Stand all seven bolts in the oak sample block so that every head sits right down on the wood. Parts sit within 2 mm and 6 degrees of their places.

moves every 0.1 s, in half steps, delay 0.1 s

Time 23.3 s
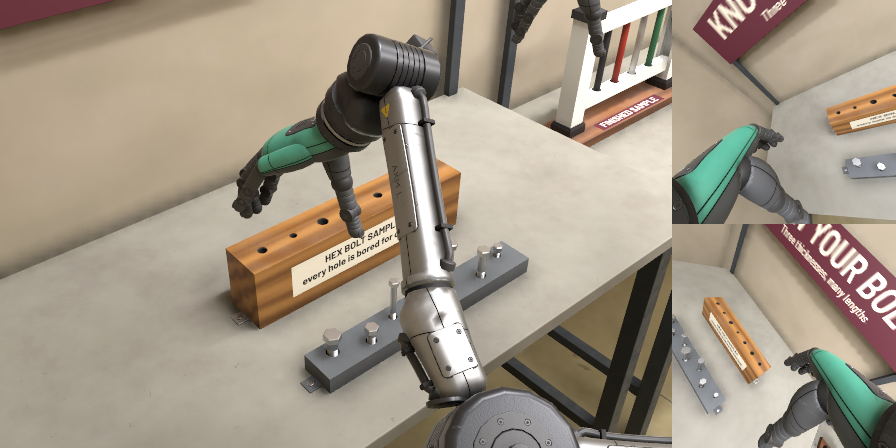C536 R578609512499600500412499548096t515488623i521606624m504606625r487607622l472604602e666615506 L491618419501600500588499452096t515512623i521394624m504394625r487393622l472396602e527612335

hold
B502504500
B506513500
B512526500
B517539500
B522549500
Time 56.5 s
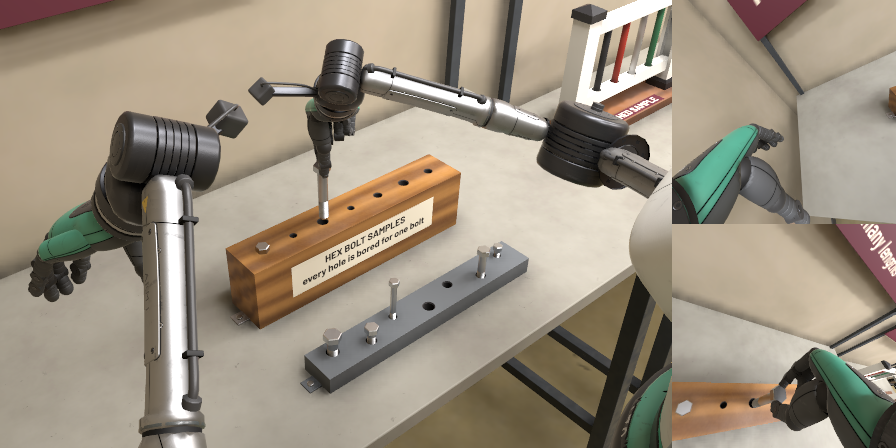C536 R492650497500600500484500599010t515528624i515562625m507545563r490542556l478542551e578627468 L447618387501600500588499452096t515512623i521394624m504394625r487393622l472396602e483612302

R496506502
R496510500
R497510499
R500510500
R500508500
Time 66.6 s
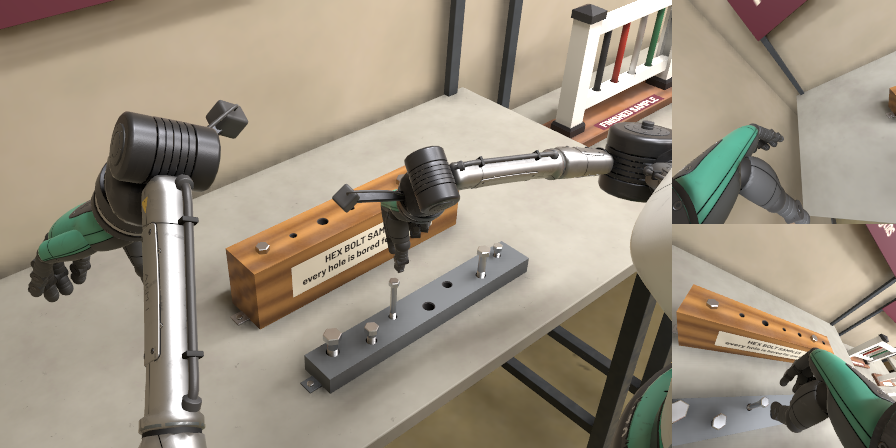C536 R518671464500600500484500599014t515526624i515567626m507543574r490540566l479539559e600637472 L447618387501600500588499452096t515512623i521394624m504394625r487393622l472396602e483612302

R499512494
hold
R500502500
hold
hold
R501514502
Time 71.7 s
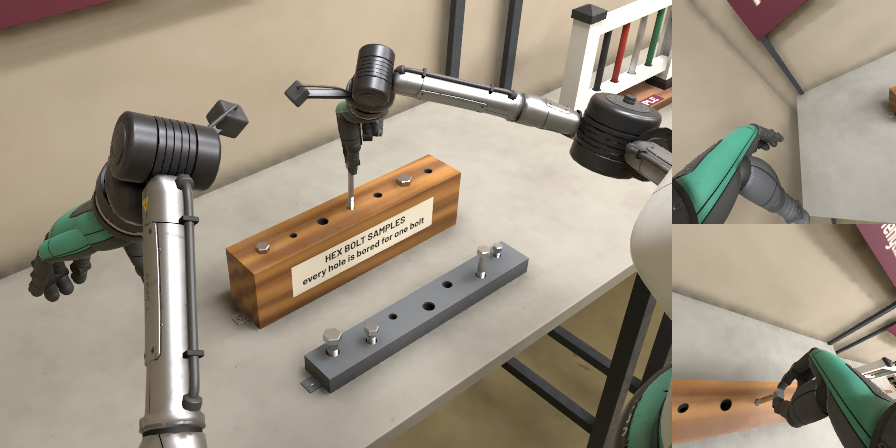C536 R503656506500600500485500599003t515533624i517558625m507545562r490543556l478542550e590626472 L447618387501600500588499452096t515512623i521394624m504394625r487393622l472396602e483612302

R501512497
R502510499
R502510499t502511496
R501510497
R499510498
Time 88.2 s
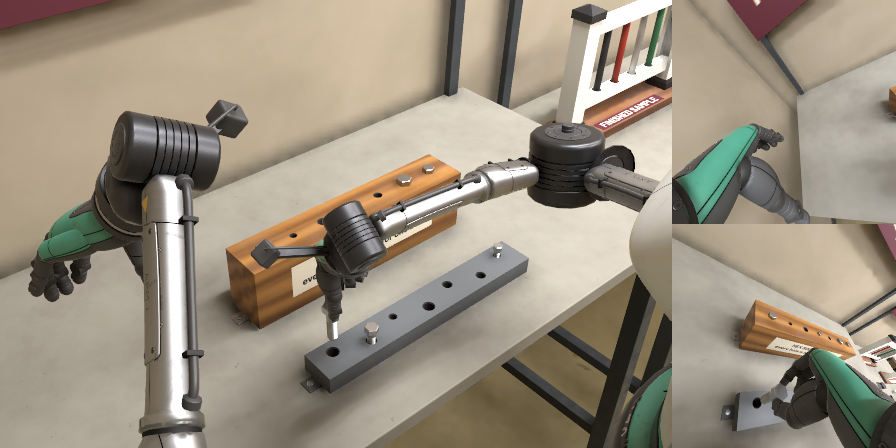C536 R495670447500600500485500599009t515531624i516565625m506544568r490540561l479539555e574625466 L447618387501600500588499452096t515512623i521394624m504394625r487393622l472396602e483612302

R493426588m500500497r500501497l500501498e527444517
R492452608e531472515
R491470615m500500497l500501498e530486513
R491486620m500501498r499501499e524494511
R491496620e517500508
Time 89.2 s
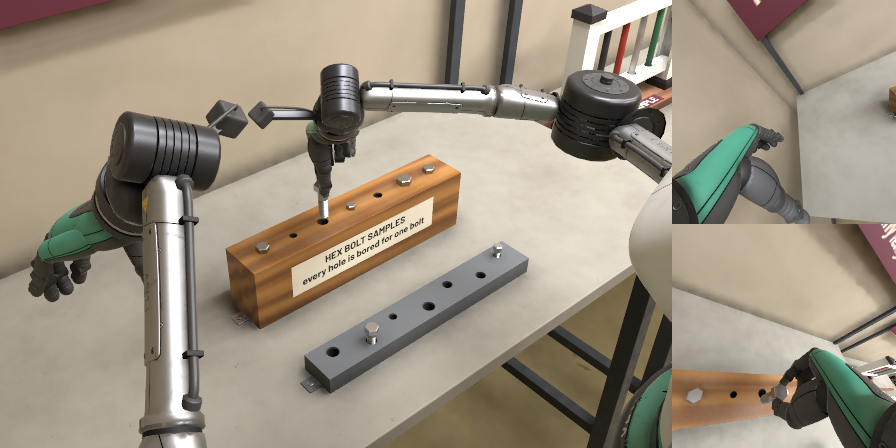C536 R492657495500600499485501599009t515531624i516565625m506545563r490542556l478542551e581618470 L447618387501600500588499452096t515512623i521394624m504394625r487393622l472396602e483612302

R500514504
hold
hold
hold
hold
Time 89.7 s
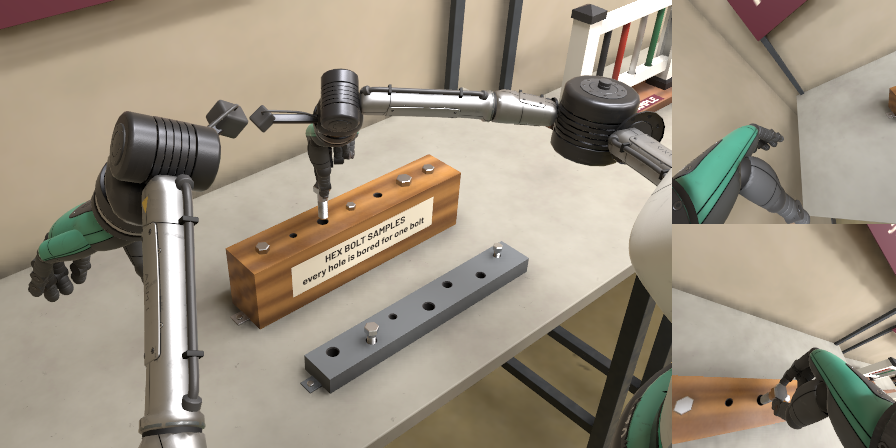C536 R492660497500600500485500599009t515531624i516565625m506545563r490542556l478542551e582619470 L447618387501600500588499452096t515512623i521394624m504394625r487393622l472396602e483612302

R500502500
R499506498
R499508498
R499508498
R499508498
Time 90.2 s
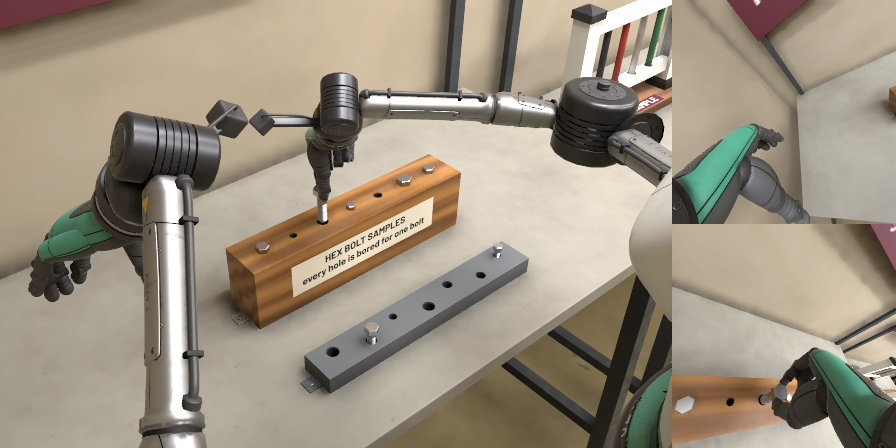C536 R492661497500600500485500599009t515531624i516565625m506545563r490542556l478542551e581620470 L447618387501600500588499452096t515512623i521394624m504394625r487393622l472396602e483612302

R499508498
R500508500
R502510499
R502508499
hold
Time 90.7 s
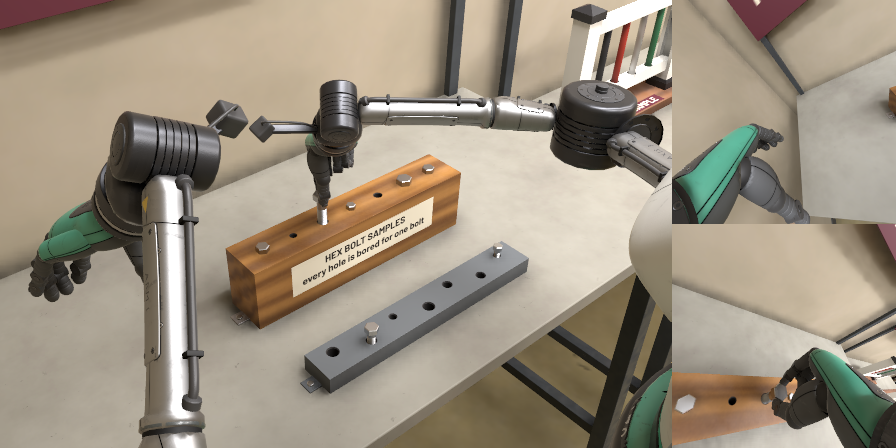C536 R492664497500600500485500599009t515531624i516565625m506545563r490542556l478542551e581621470 L447618387501600500588499452096t515512623i521394624m504394625r487393622l472396602e483612302

hold
hold
R502510499
R503522497
R503536497
R501540497
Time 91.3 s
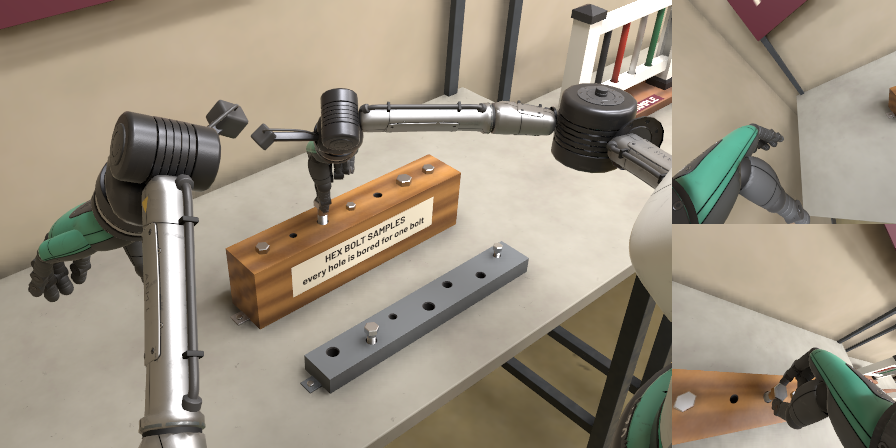C536 R492668496500600500485500599009t515531624i516565625m506545563r490542556l478542551e582622470 L447618387501600500588499452096t515512623i521394624m504394625r487393622l472396602e483612302

R502536499t502511497r500501500
R502524499t502508498i501491498
R502512499t500503499i500497499
R501506497t499500500i500501500r500499500
Rt499499500
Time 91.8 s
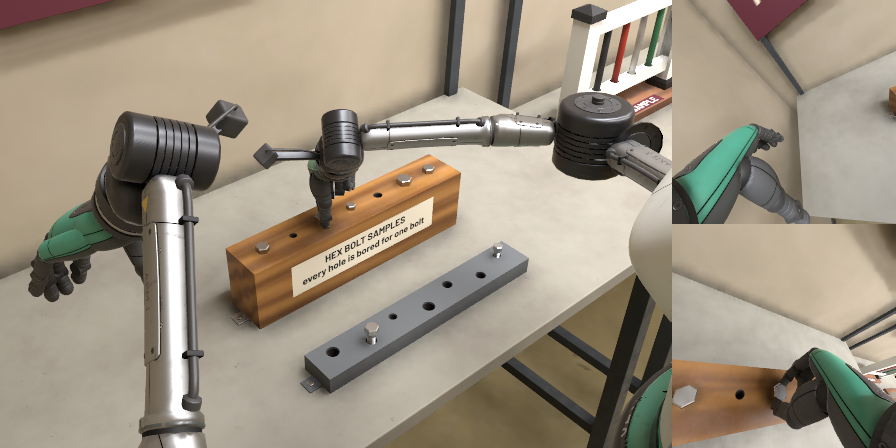C536 R492674496500600500485500599010t515530624i515566625m506545563r490543556l478542551e582625470 L447618387501600500588499452096t515512623i521394624m504394625r487393622l472396602e483612302

R500502500t499498500i500502500
Rt499497500i500502500
Rt500493500i500506500m500500502r500500501l500499501
Rt500491500i500508500m500499506r500498503
Rt500491500i499508500r500499506l500498505
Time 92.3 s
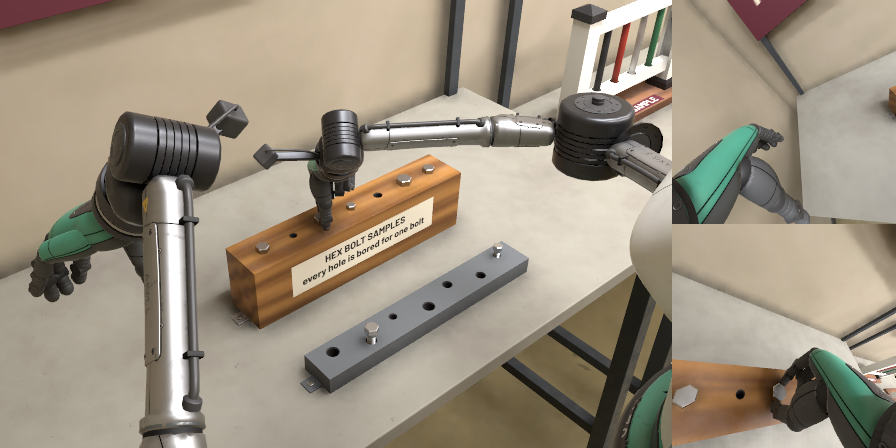C536 R492674496500600500485500599018t515524624i516570625m506544565r490541557l478541552e582625470 L447618387501600500588499452096t515512623i521394624m504394625r487393622l472396602e483612302

Rt500494500i499507501m500500506l501499504
R500492500t500496500m500500506r500500503l501498504
R502478499t500502500i500502500m500500505r500500505l501500505
R506466484t501509499i501494499m500500502r500500503l500500503
R518464457t501514498i501488498m500500497r500501499l500501499
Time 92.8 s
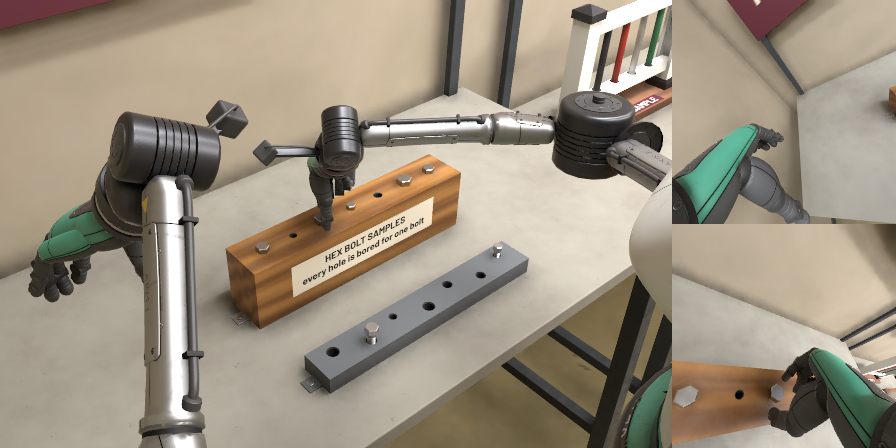C536 R492670495500600500485500599023t515522624i515574625m506544573r490540565l479539559e582624470 L447618387501600500588499452096t515512623i521394624m504394625r487393622l472396602e483612302

R531474425t500500501i500500501m500500501r500500501l500500501e524486509
R540486402t500496501i500502501
R543500389t500500501i500498500m500500502r500499501l500500501
R546510386t500499500i500497500m500500501r500500501l500500501
R545520389t500504499i500496499r499500500l501500500
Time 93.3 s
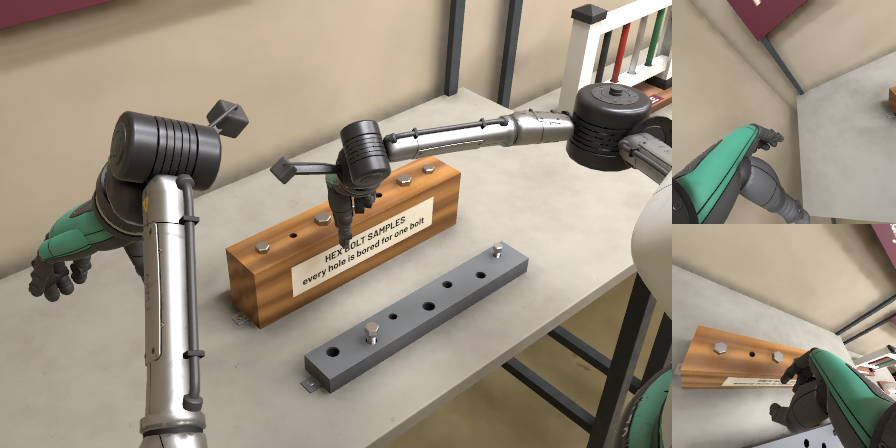C536 R501668472499600500485500599016t515525624i516569625m506543574r490540566l478539559e588623472 L447618387501600500588499452096t515512623i521394624m504394625r487393622l472396602e483612302

R545532393t500498500i500501500r500500501e497512499
R538546407
R529558431
R517556458
R509544481
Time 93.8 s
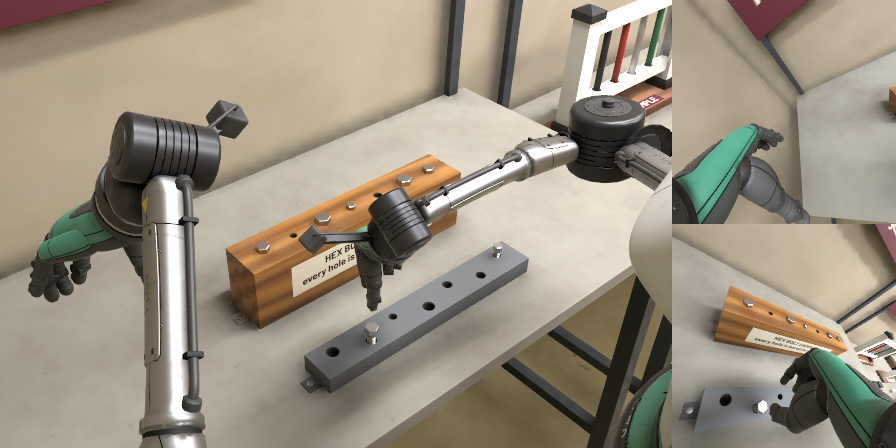C536 R509679452500600500485500599018t515524624i516570625m506543574r490540566l479539559e586628471 L447618387501600500588499452096t515512623i521394624m504394625r487393622l472396602e483612302

R504528494
R501516497
hold
R500502500
hold
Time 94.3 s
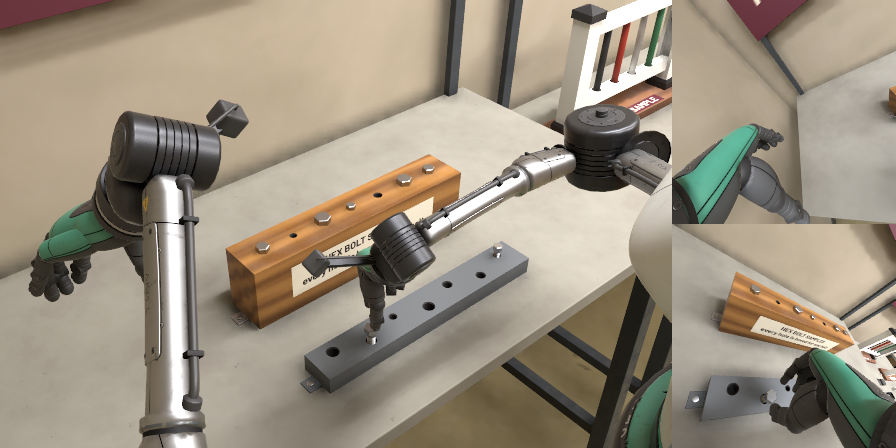C536 R510683451500600500485500599018t515524624i516570625m506543574r490540566l479539559e586630471 L447618387501600500588499452096t515512623i521394624m504394625r487393622l472396602e483612302

hold
hold
R500512500
R501524502
R501530502
R501526502t500503500i500499500
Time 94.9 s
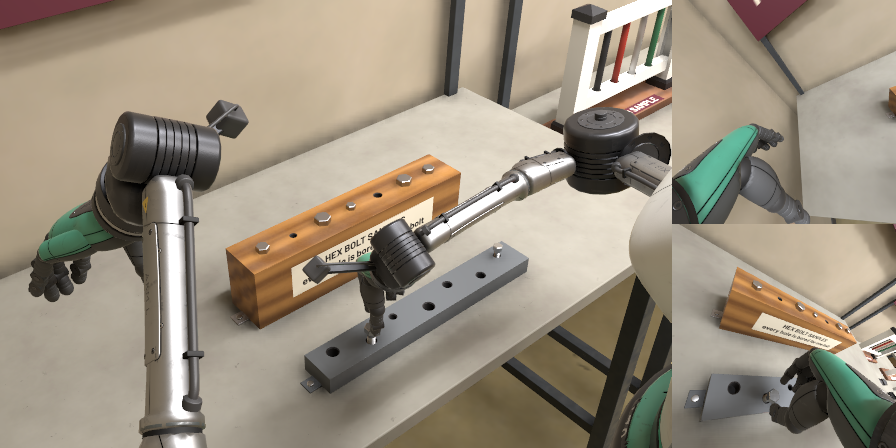C536 R510687451500600500485500599018t515524624i516570625m506543574r490540566l479539559e586631470 L447618387501600500588499452096t515512623i521394624m504394625r487393622l472396602e483612302

R500520500500498500500t500505500i500497500
R500512500
Rt499504500i499496500
Rt499504500i499497500
Rt500504500i500496500
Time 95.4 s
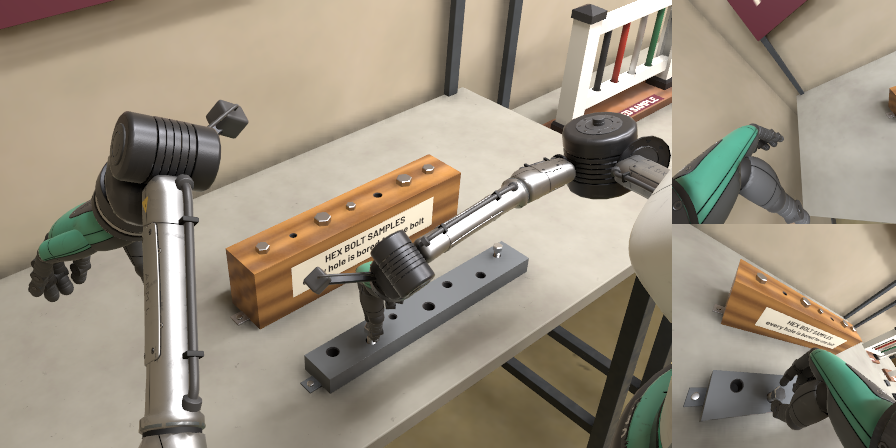C536 R510690451500600500484500599010t515530624i515566625m506543574r490540566l479539559e586633470 L447618387501600500588499452096t515512623i521394624m504394625r487393622l472396602e483612302

Rt500504500i500496500
Rt500504500i500496500
Rt500501500i500499500
Rt501505498i501495498m500500499r500500499
R500490500t501510497i501491497m500500497r500500497l500500498
R500474500t501513496i502488496l500500497e498486501
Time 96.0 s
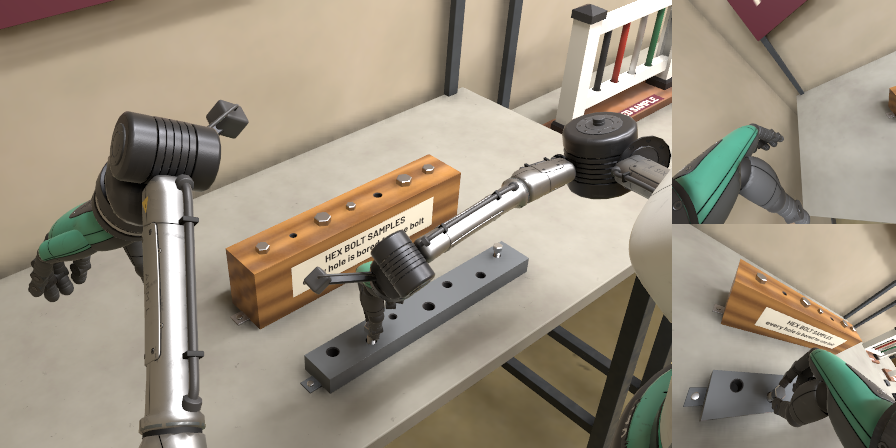C536 R510690451500600500484500599006t515533624i515562625m506543573r490540565l479539559e587632470 L447618387501600500588499452096t515512623i521394624m504394625r487393622l472396602e483612302

R500444500m500500497r500500497e499474503
R501412502m500500497r500500497l501500497e502464506
R502392514m500500497e508458508
R501390537m500500497r500500497l500501498e517458510
R503406566m500500497r499500497l500500498e528462510
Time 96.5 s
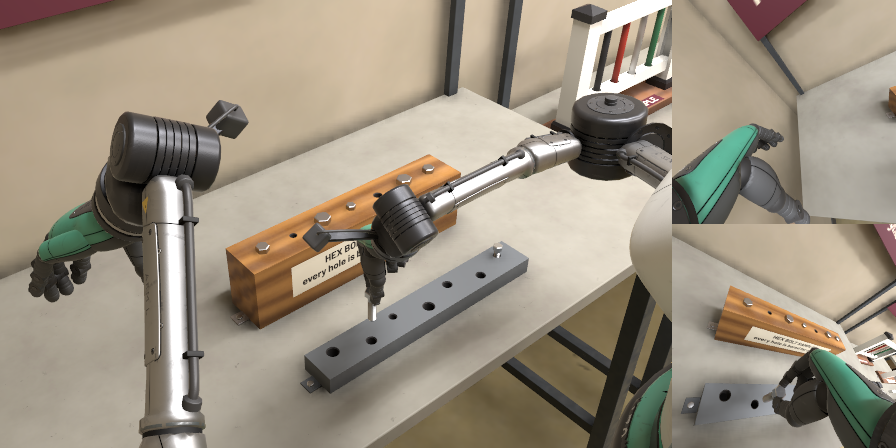C536 R510669454500600500484500599005t515533624i516562625m507544568r491540561l479539555e588624472 L447618387501600500588499452096t515512623i521394624m504394625r487393622l472396602e483612302

R505428592e542470512
R508452608500502500500m500500497r500501497l500501498
R509472616
R508486619
R509494620m500501498r499501499l500501499
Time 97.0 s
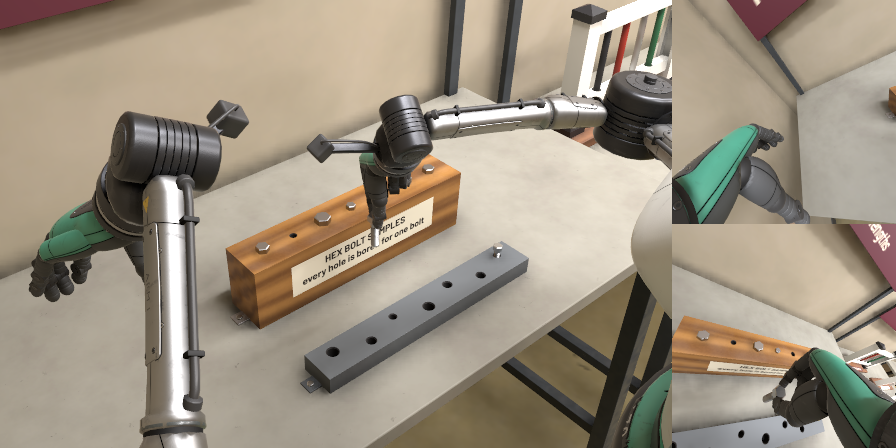C536 R512657481500600499485501599005t515533624i516562625m507544565r490541557l479541552e599619474 L447618387501600500588499452096t515512623i521394624m504394625r487393622l472396602e483612302

R509500620
R508500619e519496503
R507504611r500502499e512496502
R507508595e504500500
R504514570e500502500
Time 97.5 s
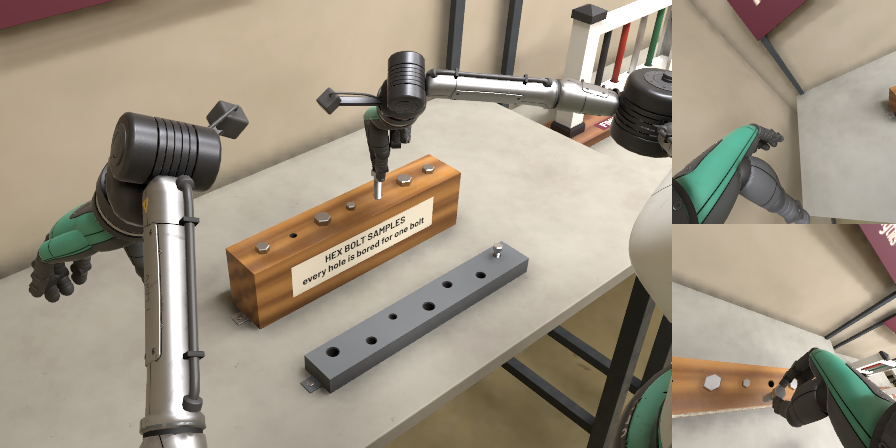C536 R514658509501600499485501599006t515533624i516562625m507545563r490543556l478541551e603619475 L447618387501600500588499452096t515512623i521394624m504394625r487393622l472396602e483612302

R503518542
R502518519
R501512506
hold
hold
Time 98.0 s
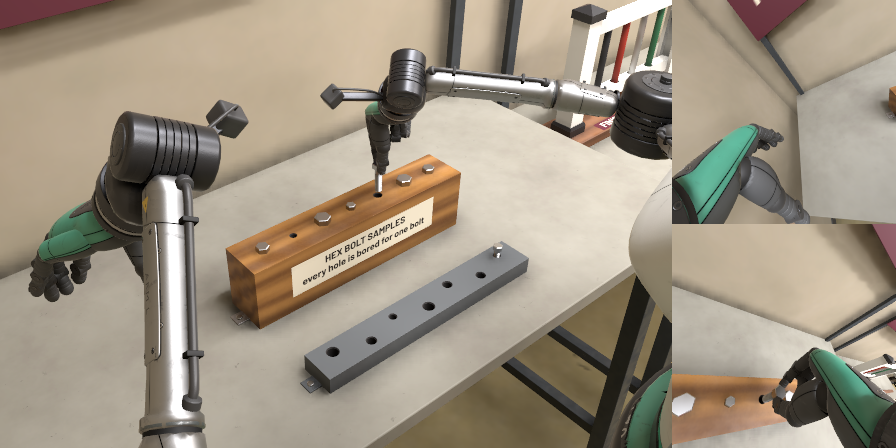C536 R515662515500600500485500599006t515533624i516562625m507545563r490543556l478541551e603620475 L447618387501600500588499452096t515512623i521394624m504394625r487393622l472396602e483612302

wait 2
R500502500
R497506499
R497508499
R499508498
R500508500
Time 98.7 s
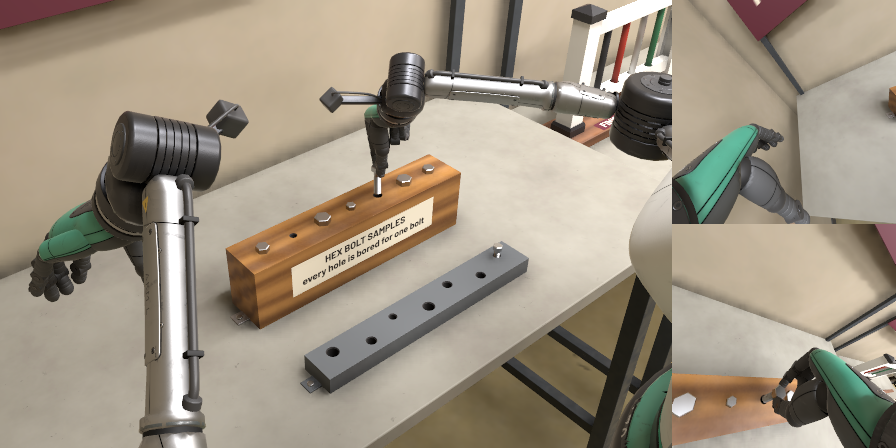C536 R514663515500600500485500599006t515533624i516562625m507545563r490543556l478541551e603621475 L447618387501600500588499452096t515512623i521394624m504394625r487393622l472396602e483612302

R500510500
R500510500
R502510499
R502506499
Rt502512496
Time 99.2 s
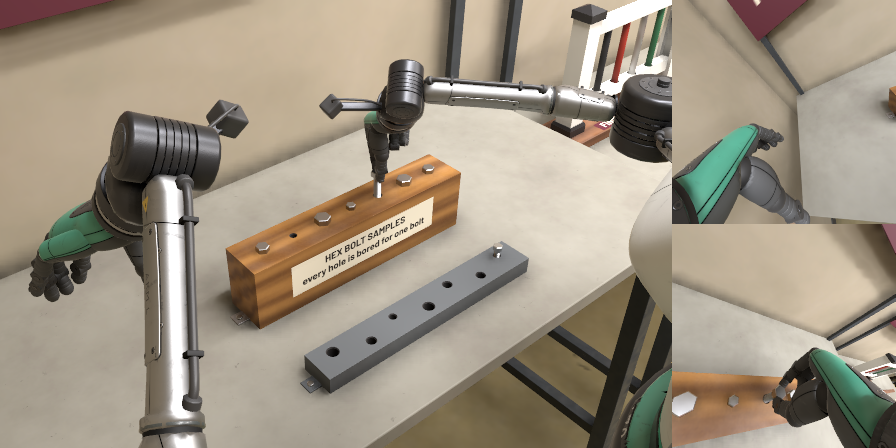C536 R514666515500600500485500599006t515533624i516562625m507545563r490543556l478541551e603621475 L447618387501600500588499452096t515512623i521394624m504394625r487393622l472396602e483612302

hold
hold
R499508498
R501518497
R501530497
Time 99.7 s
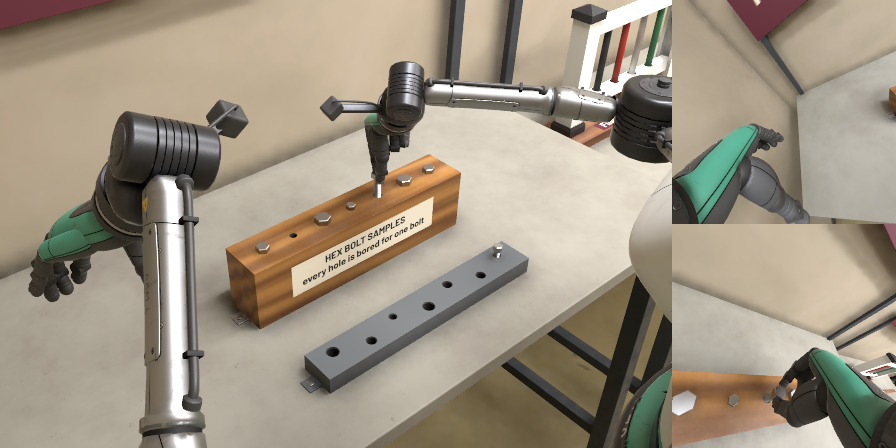C536 R514667515500600500485500599005t515533624i516562625m507545563r490543556l478541551e603622475 L447618387501600500588499452096t515512623i521394624m504394625r487393622l472396602e483612302

R501534497
R501530497
R501518497t501509498i501491498
R502508499t500503499i500497499
R502504499t500499500i500501500
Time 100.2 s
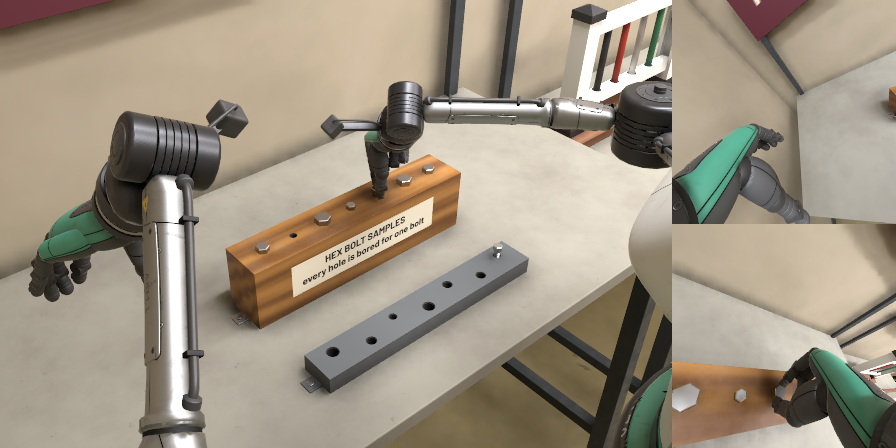C536 R514674515500600500485500599006t515533624i515563625m507545563r490543556l478541551e603624475 L447618387501600500588499452096t515512623i521394624m504394625r487393622l472396602e483612302

Rt500499500i500501500
Rt500499500i500502500
Rt500498500i500503500
Rt500493500i500506500m500500502r500499501l500499501
Rt500492500i500507500m500499506r500499502l500499504
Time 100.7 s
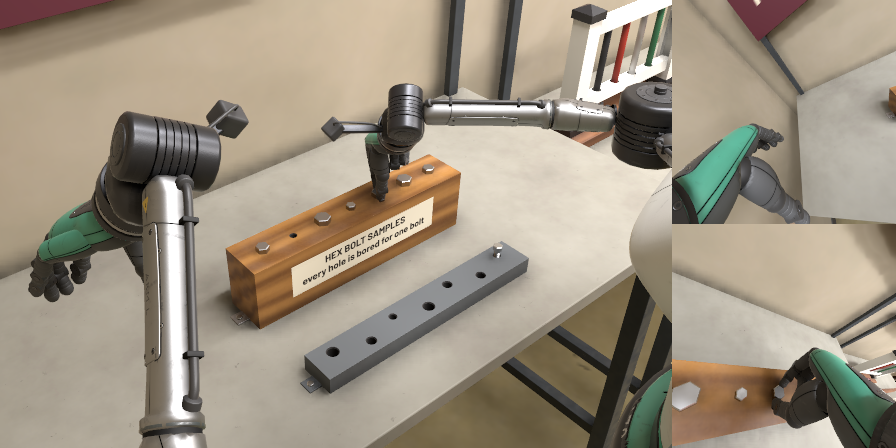C536 R514674514500600500485500599010t515531624i515565625m507545563r490543556l478541551e603624475 L447618387501600500588499452096t515512623i521394624m504394625r487393622l472396602e483612302

Rt500492500i500507500r500498506l500499503
Rt500496500i500505501m500500506r500499504l501499506
Rt500499500i500504501m499500505r500497504l501499504
R500498500t500501500i500502500m499500505r500499505l501499504
R500488500t500507499i500496499m500500502r500500504
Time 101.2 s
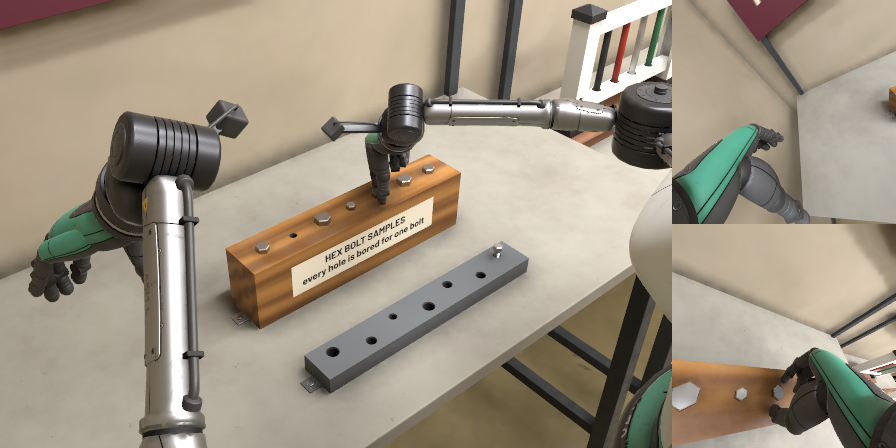C536 R514674514500600500485500599021t515523624i516573626m506544572r490540562l479539558e603624475 L447618387501600500588499452096t515512623i521394624m504394625r487393622l472396602e483612302

R504474498t501511498i501490498m500500498r500501500l500500499
R523466492t501513497i501487498m500500497r500500497l501500497
R546466486t500497501i499502501m500500502r500500501l500500501
R576476478t499494502i499505502m500500503
R597490473t499498501i499500500m500500502r500501502l500500501
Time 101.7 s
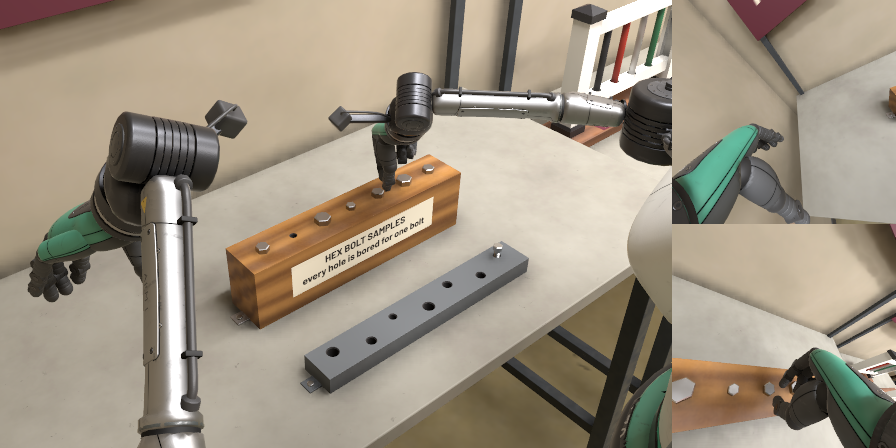C536 R520668513500600500485500599009t516531623i516567625m506543573r490540564l479539558e612622475 L447618387501600500588499452096t515512623i521394624m504394625r487393622l472396602e483612302

R609500470t500497501i500499500m500500501r500500501l500500501
R608506468
R606512467
R604522468t500499500
R599536472
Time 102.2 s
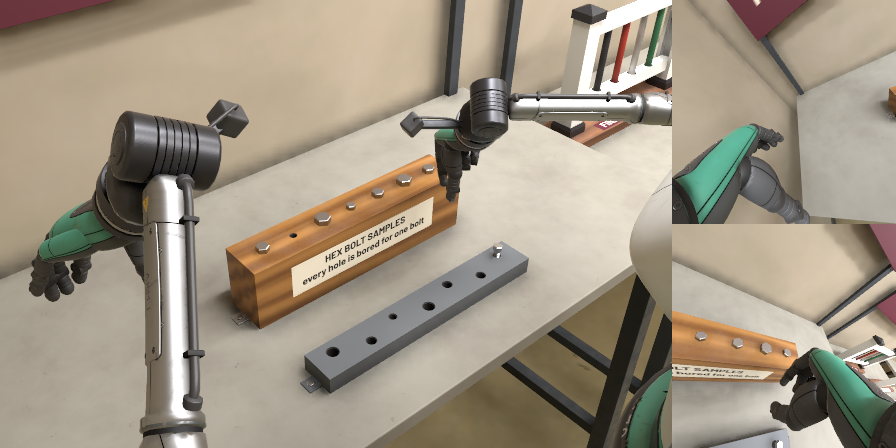C536 R547669505500600501485499599014t515526625i516567625m506543574r490540566l478539560e639620469 L447618387501600500588499452096t515512623i521394624m504394625r487393622l472396602e483612302

R589550474
R564558481e554494470
R538558488e531502482
R517546495
R508532499
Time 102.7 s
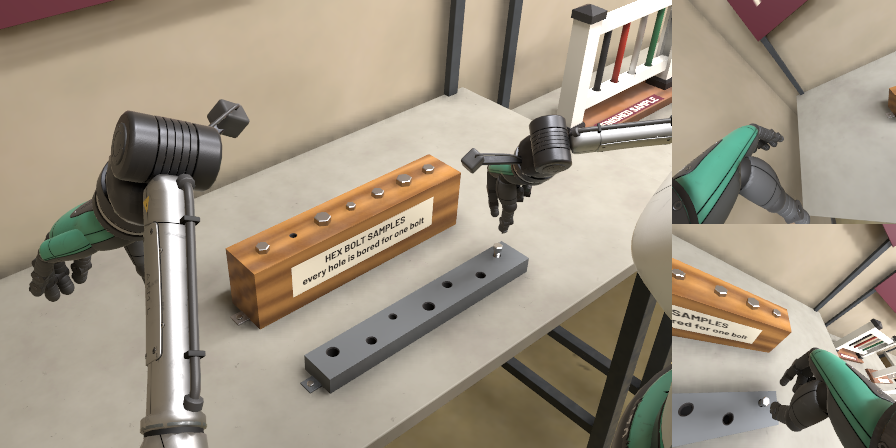C536 R563681500500600500485500599015t515526624i516567625m506543574r490540566l478539560e651618462 L448618387501600501588500452096t515512623i521394624m504394625r487393622l472396602e483612302

R502518499
R500510500
hold
hold
hold
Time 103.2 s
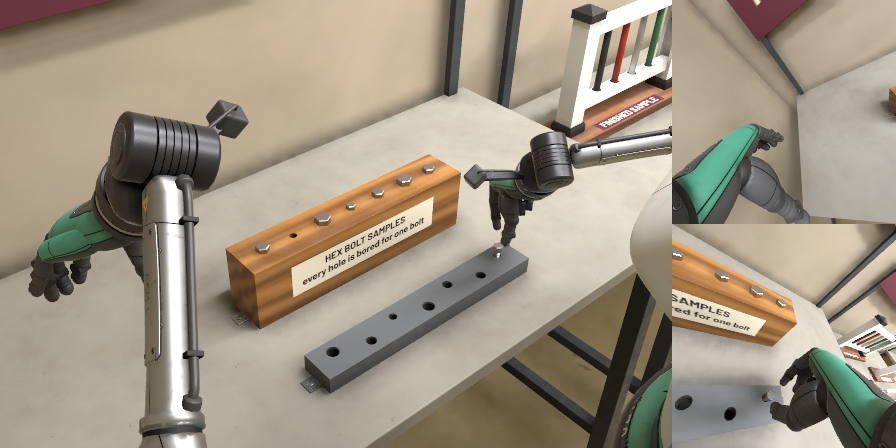C536 R564685500500600500485500599015t515526624i516567625m506543574r490540566l478539560e651618462 L447618387501600500588499452096t515512623i521394624m504394625r487393622l472396602e483612302

R498514501
R496528502
R498534501500498500500
R498528501t500503500i500498500
R500520500t500506500i500496500
R499512498
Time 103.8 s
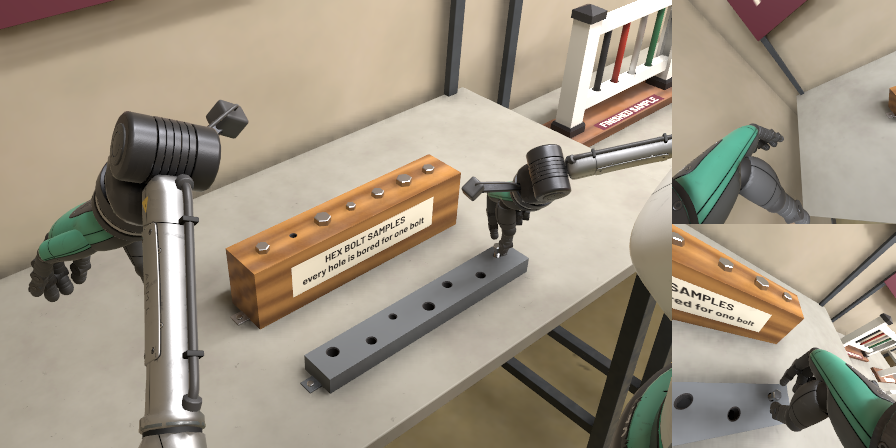C536 R563692500500600500484500599013t515528624i516567625m506543574r490540566l478539560e649619463 L447618387501600500588499452096t515512623i521394624m504394625r487393622l472396602e483612302

Rt500505500i500496500
Rt500505500i500496500
Ri500496500
Rt500505500i500495500
Rt500502499i500498499
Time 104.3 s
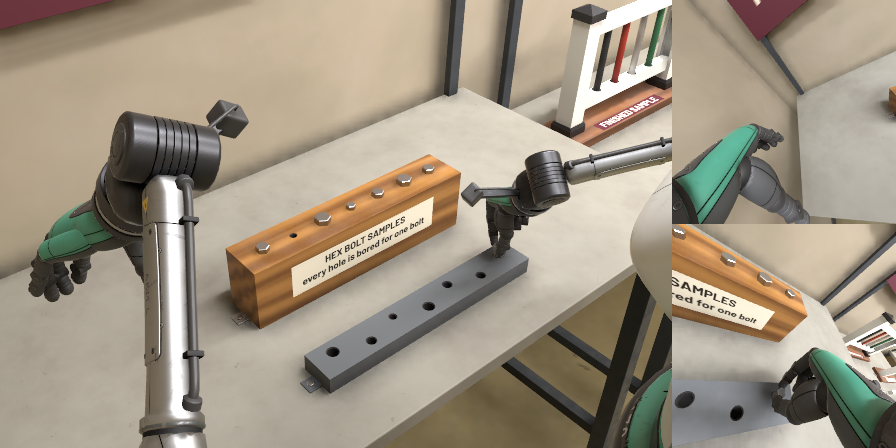C536 R563693500500600500484500599003t515534625i516561626m506543574r490540566l478539560e649619464 L447618387501600500588499452096t515512623i521394624m504394625r487393622l472396602e483612302

Rt500507498i501494498m500500498r500501499l500500499
Rt501512496i502489496m500500497r500500497l501500497
R500490500t501513495i502488496m500500497
R500474500t502513496i502488496m500500497r500500497l501501497
R500446500t501513496m500500497r500500497l501501497
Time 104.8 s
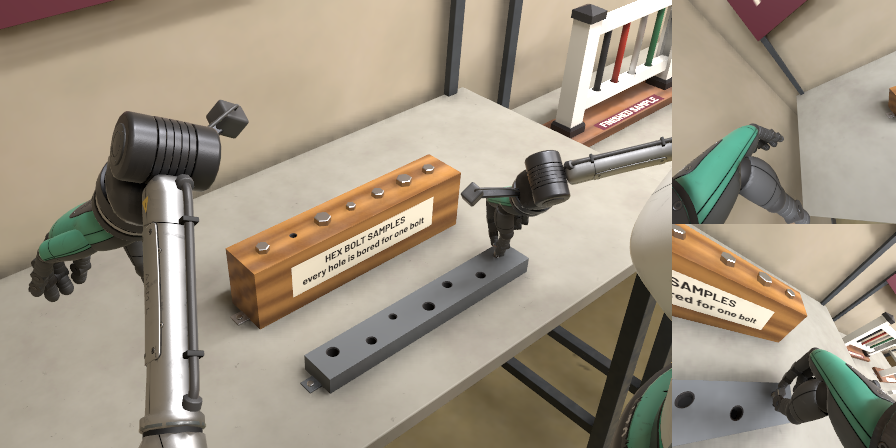C536 R563692500500600500484500599001t515536624i516560625m506544572r490540563l479539557e649619463 L447618387501600500588499452096t515512623i521394624m504394625r487393622l472396602e483612302

R497418499i502487496m500500497r500500497
R487398499m500500497r500500497l500500498
R468394497
R443406490m500500497r500501497l500500498
R418424488
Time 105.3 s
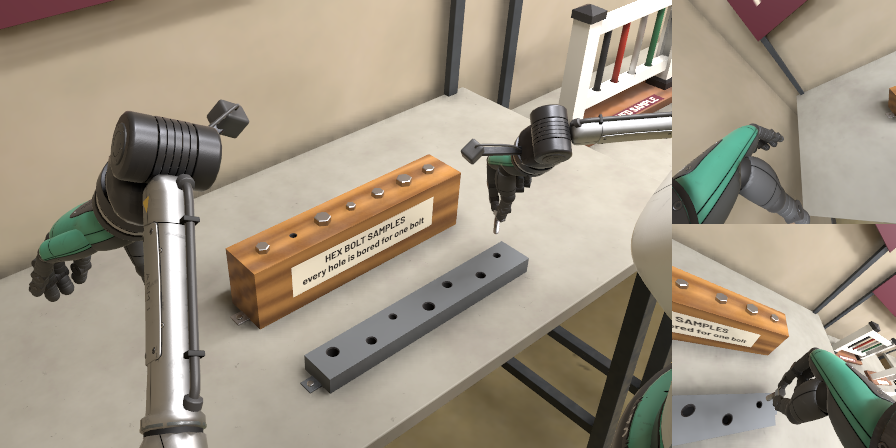C536 R559670499500600500484500599001t515536624i516560625m506544567r491540559l479540554e647618465 L448618387501600500588500452096t515512623i521394624m504394625r487393622l472396602e483612302

R400448485m500500497l500501498
R390468483t502513496m500500497r499501499
R387484481
R385492482e381504523
R385498480m500501499r500501499l500501499e379500513
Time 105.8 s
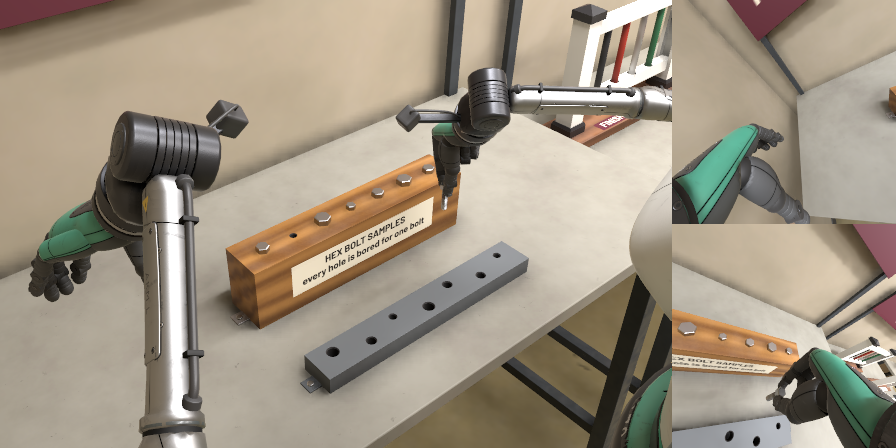C536 R534660496500600500484500599001t515536624i516560625m507544563r490541557l478541552e620620474 L447618387501600500588499452096t515512623i521394624m504394625r487393622l472396602e483612302

R385498480e382498504
R385502480e382502495
R384500483
R385502482
R387500481
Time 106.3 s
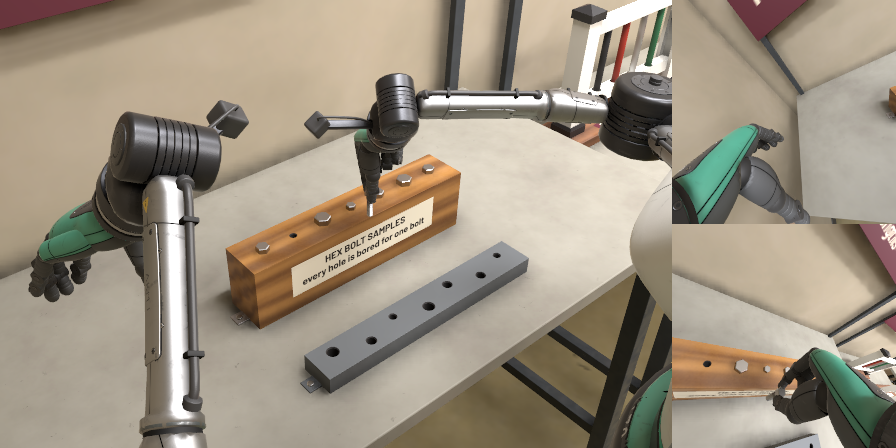C536 R504660491501600499484501599002t515536624i516560625m507545562r490542556l478542551e590620473 L447619387501600500588499452096t515512623i521394624m504394625r487393622l472396602e483612302

R396502482501502502500
R411508486
R435512491
R461516495
R482514499
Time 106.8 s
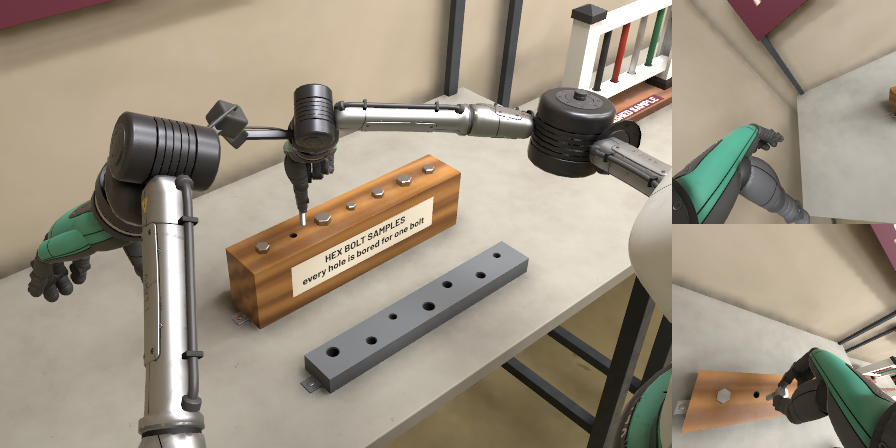C536 R482662487501600499485501599002t515536624i516560625m507545562r490542556l478542551e571621464 L447618387501600500588499452096t515512623i521394624m504394625r487393622l472396602e483612302

R496512502
hold
hold
R500500500
hold
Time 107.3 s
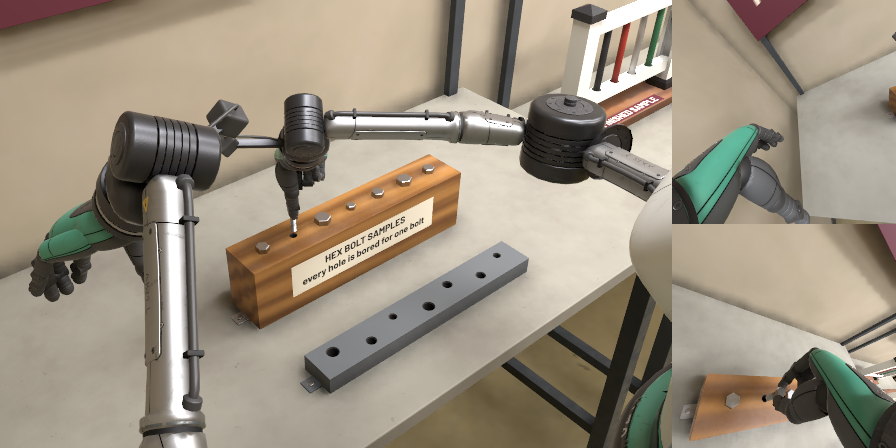C536 R480664488500600500485500599002t515536624i516560625m507545562r490542556l478542551e570622464 L447618387501600500588499452096t515512623i521394624m504394625r487393622l472396602e483612302

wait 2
R500502500
R499506498500498500500
R497510499e500496500
R498510501500496500500
R500510500500496500500
R502510499500496500500t503512496r500501500
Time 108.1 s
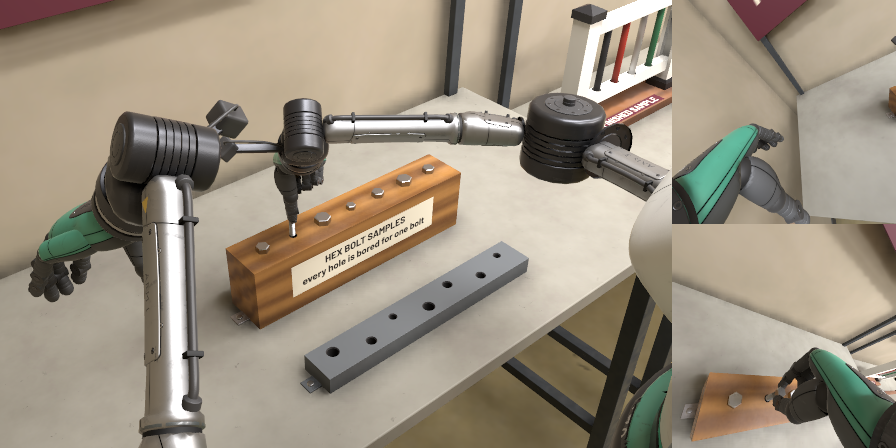C536 R480666488500600500483500599002t515536624i516560625m507545562r490542556l478542551e570622464 L447618387501600500588499452096t515512623i521394624m504394625r487393622l472396602e483612302

R502510499500496500500
R500512500500496500500
R501512497500496500500
R501512497500496500500
R501510497
